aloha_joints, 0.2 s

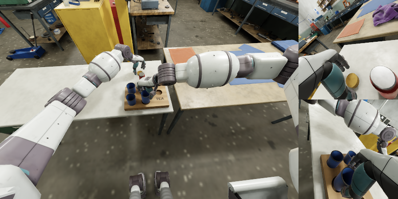R joints 102 47 -103 125 46 -50 48, 573 -20 911, 0 0 -100, 71 71 0, 55, tips 21 19 153, 30 96 154, 6 92 154. L joints 77 19 -55 67 58 -59 -11, 891 16 847, 0 1 -100, -71 70 0, 78, tips 21 -8 153, 30 -107 155, 6 -107 154. Torso joints 491. Base. Camera 179 -6 1444, 55 -5 -84, -9 -100 0
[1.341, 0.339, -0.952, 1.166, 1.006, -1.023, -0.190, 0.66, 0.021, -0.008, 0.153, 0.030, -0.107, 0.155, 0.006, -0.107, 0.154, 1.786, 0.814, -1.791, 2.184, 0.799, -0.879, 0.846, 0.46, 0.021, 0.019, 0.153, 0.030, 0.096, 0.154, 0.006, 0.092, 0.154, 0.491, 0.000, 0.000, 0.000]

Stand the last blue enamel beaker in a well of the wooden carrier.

[1.340, 0.331, -0.952, 1.151, 1.006, -1.015, -0.199, 0.66, 0.021, -0.008, 0.153, 0.030, -0.107, 0.155, 0.006, -0.107, 0.154, 1.776, 0.811, -1.792, 2.181, 0.788, -0.878, 0.850, 0.34, 0.022, 0.031, 0.151, 0.029, 0.089, 0.153, 0.006, 0.088, 0.153, 0.491, 0.000, 0.000, 0.000]
